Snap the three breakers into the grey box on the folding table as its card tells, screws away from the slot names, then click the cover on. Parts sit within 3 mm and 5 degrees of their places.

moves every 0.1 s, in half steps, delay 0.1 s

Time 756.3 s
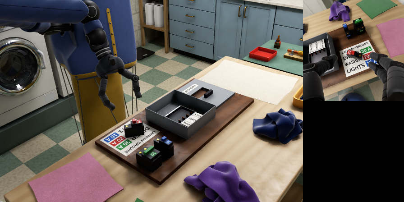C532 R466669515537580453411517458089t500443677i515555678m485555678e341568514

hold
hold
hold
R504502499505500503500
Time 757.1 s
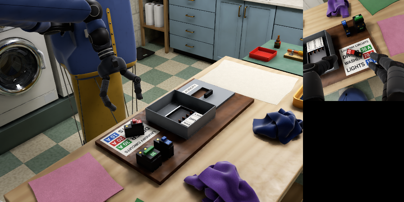C532 R468670513532586460410514460089t500443677i515555678m485555678e343568513

R525528467541500533500e574474500
R525532469539500531500e582480500
R522534472534500527500e584490499
R514542480525500518500e572494500
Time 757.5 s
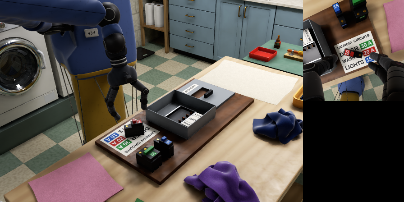C532 R472677507511598486408505462089t500443677i515555678m485555678e358565513

R507546488516500513500e552506495
R503548495e532524488
R502546500e515532486
R500532502e506524490
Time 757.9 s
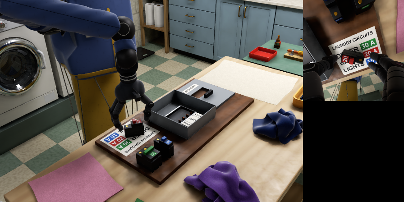C532 R474687504500600500407500463089t500443677i515555678m485555678e370566512

R501520504e502516493
hold
R501500504500500500500
hold
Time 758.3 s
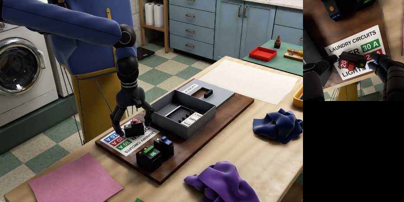C532 R474693504500600500407500462089t500443677i515555678m485555678e371569511

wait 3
Rt500507500i500491500m500491500
Rt500511500i500488500m500488500
Rt500511500i500488500m500488500
Rt500511500i500488500m500488500
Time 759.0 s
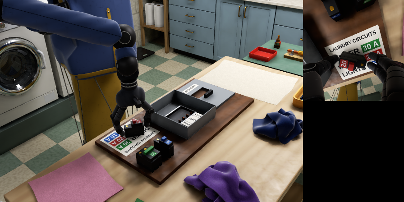C532 R474693504500600500407500463078t500448677i515549678m485549678e371569511

Rt500498500i500488500m500501500
Rt500510498i500494499m500492499
R500498502t500521495i500490497m500483497
Rt500531492i500486495m500476495
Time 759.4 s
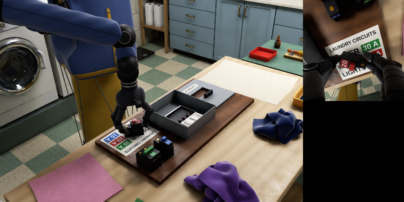C532 R474693504500600500407500463067t500452677i515536678m485546678e371569511

R500490502t500528494i500487497m500475495
R500478502t500528493i500488497m500468493
R503456503t500525494i500492499m500463493
R503434505500502500500m500462492
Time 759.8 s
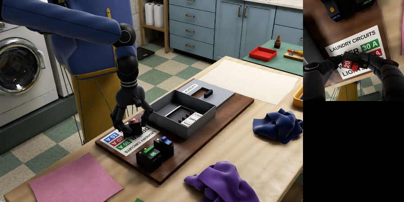C532 R474691503500600500407500463054t500460676i515522674m485551678e371568511

R515420511500510500500
R533418516498520499500
R561436528498536499500e544464520
R586458540499552496500e573458527
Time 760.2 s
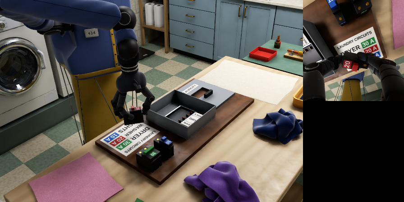C532 R477676505501600499405501470051t500460676i515517673m485550678e371561515

R604476550499562494500e587480519
R615482553498570492500e591506508
R610492551498570492500
R600502545498564492500
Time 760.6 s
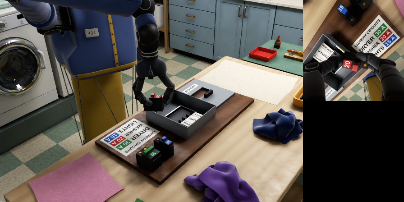C532 R498670514504600497401504514051t500460676i515517673m485550678e389555519

R578518538500550494500
R550534525500534494500
R523546511499518496500
R506550500
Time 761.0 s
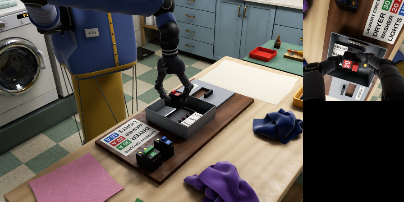C532 R515674522506600495414508551051t500460676i515517673m485550678e404562519

R500544498500502498500
R498528500e500518492
R499514502
hold
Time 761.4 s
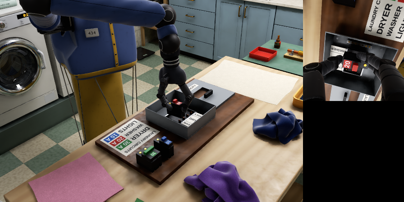C532 R516683521507600494416509553051t500460676i515517673m485550678e406568517

hold
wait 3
R500498502
hold
hold
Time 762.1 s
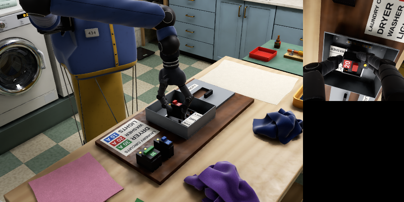C532 R516684521507600494416509553051t500460676i515517673m485550678e405568517

hold
R499498504
R497502505
R498506507
R500508506
R499508504
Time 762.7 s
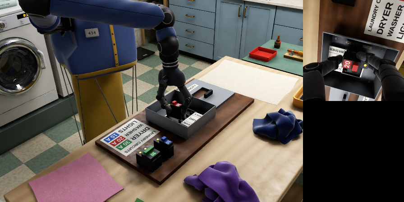C532 R515685522507600494416509553051t500460676i515517673m485550678e405568516

R495504503
R491500504
R494502501503500503500
R500506500506500509500
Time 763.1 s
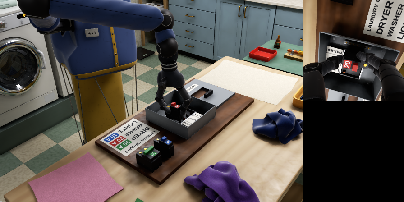C532 R514687522507600494416509553051t500460676i515517673m485550678e404569516

R504510501509500510500
R504510501509500510500
R504510499508500508500
R504510501506500507500
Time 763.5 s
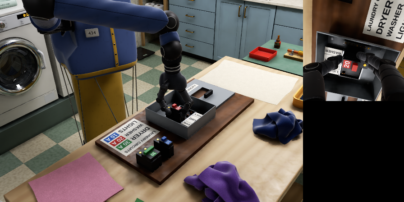C532 R515689521501600499416502554052t500459676i515517673m485550678e409571516

R502510501503500505500
R500508502
R500510502
R500516502
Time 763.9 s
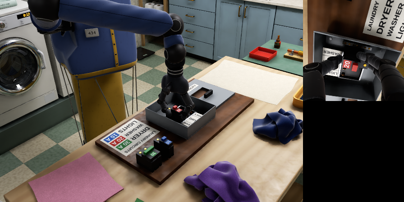C532 R515690521498600502416497553051t500459676i515517673m485550678e412572517

R500520502
R499522502t500527492m500467494
hold
hold
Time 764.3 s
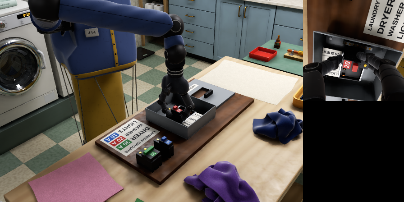C532 R516691521498600502416497554051t500460675i515517673m485550678e412573517

R497516505
R497510505
R497506505
R497502505
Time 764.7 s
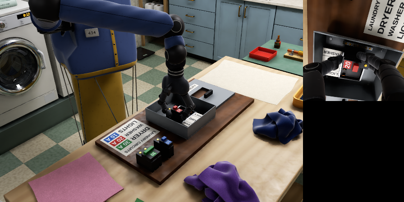C532 R516691521498600503416497554050t500461675i515517673m485551678e412573517

R497496505
R497492505
R497490505
hold
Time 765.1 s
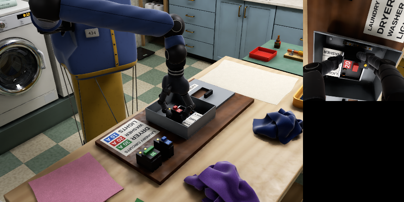C532 R516691521498600503416497554051t500461675i515517673m485551678e412573517

R499490504
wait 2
R499494504t500518496m500478497
Rt500504499m500495500
R499496502t500499500i500501500m500501500
R499496502t500498500i500503500m500503500
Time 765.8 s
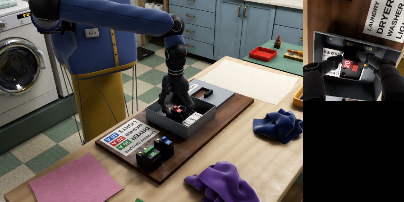C532 R516690521498600502416497554053t500459676i515517673m485551678e412572517

Rt500498500i500504500m500504500
Rt500496500i500509501m500506500
Rt500486500i500528504m500513500
Rt500484500i500532504m500510499
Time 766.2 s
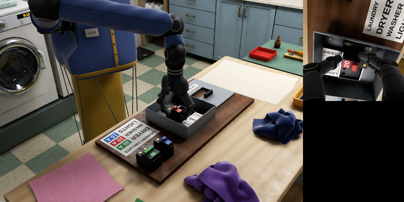C532 R515690521498600502416497554060t500455676i515521673m485555678e412572517

Rt500490500i500527503m500505499
Rm500498500
Rt500501500i500506500m500495500
R501488504m500493500e504486507
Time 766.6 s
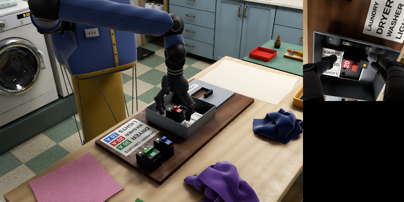C532 R515690521498600502416497554093t500442676i515552678m485563678e412572517

R501476504m500494500e502468516
R500454502498500499500e498448523
R498438499t500500501i500501501e489448521
R486430487493502496500
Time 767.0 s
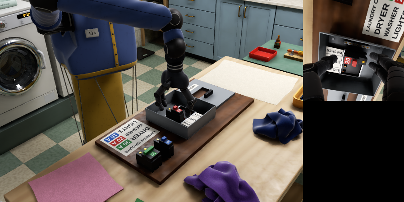C532 R515683521499600501416498554090t500443676i515554678m485556678e412565520

R474438470487504491500
R455452443480506485500
R440470426472506480500e393496478
R431480414467508475500e380510473
